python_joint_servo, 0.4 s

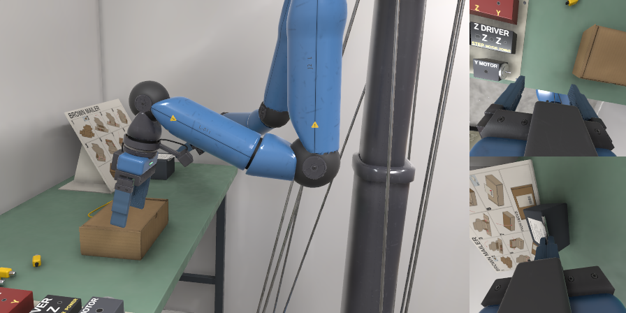R joints 52 12 70 54 -57 14, 518 -538 90, 82 4 -57, -57 -2 -82, 3. L joints 2 -11 126 0 -102 -1, 396 227 162, 21 1 -98, 2 -100 -1, 90. Torso joints 824. Base. Camera 73 984 478, 14 -96 -24, -99 -15 3
right.servo_j([0.915, 0.201, 1.224, 0.940, -0.988, 0.249])
right.gripper.move(0.003)
left.servo_j([0.033, -0.200, 2.192, -0.003, -1.780, -0.014])
left.gripper.move(0.090)
torso.move(0.824)
base.move(0.000, 0.000, 0.000)

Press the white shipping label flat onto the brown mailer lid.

right.servo_j([0.918, 0.201, 1.220, 0.938, -0.988, 0.249])
right.gripper.move(0.001)
left.servo_j([0.029, -0.200, 2.193, -0.004, -1.782, -0.011])
base.move(0.000, 0.000, 0.001)
